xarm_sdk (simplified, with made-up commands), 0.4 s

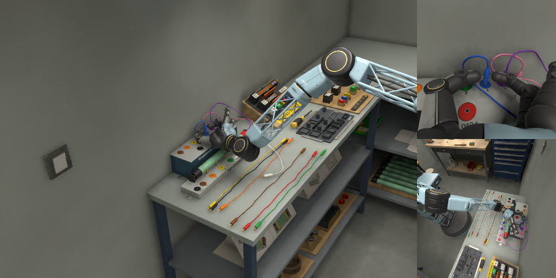R 1067 -74 119, 91 -40 -9, -38 -91 14, 21, tips 0 -24 158, 30 125 156, 0 21 160, -30 132 149. Base. Camera 141 1331 1099, 46 -71 -52, -86 -51 -7
arm.set_servo_cartesian([1067.0, -73.6, 119.5, 122.5, -80.2, 34.2])
arm.set_gripper_position(116)
arm.move_thumb(0.0, -23.6, 157.7)
arm.move_index(30.3, 124.9, 156.4)
arm.move_middle(0.0, 20.5, 160.3)
arm.move_ring(-30.3, 132.3, 149.1)
base.move(0.0, 0.0, 0.0)

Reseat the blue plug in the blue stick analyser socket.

arm.set_servo_cartesian([1070.2, -79.1, 127.9, 140.0, -75.9, 13.6])
arm.set_gripper_position(107)
arm.move_thumb(0.0, -22.5, 157.6)
arm.move_index(30.3, 124.8, 156.5)
arm.move_middle(0.0, 20.7, 159.8)
arm.move_ring(-30.3, 127.0, 154.6)
base.move(-0.1, 0.0, 0.0)
